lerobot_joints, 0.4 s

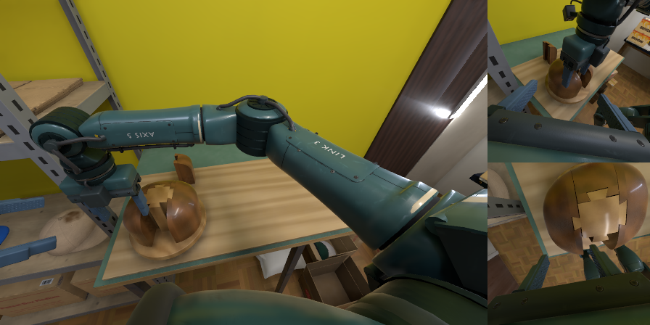R joints 91 -9 -88 70 -89 92 91, 428 129 163, -1 1 -100, -20 -98 -1, 74. L joints 60 92 -64 124 -44 40 -57, 401 236 230, 37 -79 -50, -90 -43 0, 110. Torso joints 426. Base. Head -22 40. Camera 107 -32 513, 70 -29 -65, -38 -93 0
{"right_j1.pos": 91.1, "right_j2.pos": -8.6, "right_j3.pos": -87.7, "right_j4.pos": 70.2, "right_j5.pos": -88.8, "right_j6.pos": 92.0, "right_j7.pos": 90.5, "right_grip.pos": 67, "left_j1.pos": 60.0, "left_j2.pos": 92.1, "left_j3.pos": -64.4, "left_j4.pos": 123.6, "left_j5.pos": -44.5, "left_j6.pos": 40.3, "left_j7.pos": -56.9, "left_grip.pos": 100, "t1.pos": 426.4, "forward.pos": 0.0, "left.pos": 0.0, "turn_left.pos": 0.0, "pan.pos": -22.3, "tilt.pos": 40.5}

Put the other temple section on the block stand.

{"right_j1.pos": 94.4, "right_j2.pos": 4.4, "right_j3.pos": -88.4, "right_j4.pos": 82.0, "right_j5.pos": -95.8, "right_j6.pos": 86.9, "right_j7.pos": 64.2, "right_grip.pos": 67, "left_j1.pos": 60.0, "left_j2.pos": 92.1, "left_j3.pos": -64.4, "left_j4.pos": 123.6, "left_j5.pos": -44.6, "left_j6.pos": 40.3, "left_j7.pos": -56.8, "left_grip.pos": 100, "t1.pos": 426.3, "forward.pos": -0.1, "left.pos": -0.1, "turn_left.pos": 0.0, "pan.pos": -22.2, "tilt.pos": 40.5}
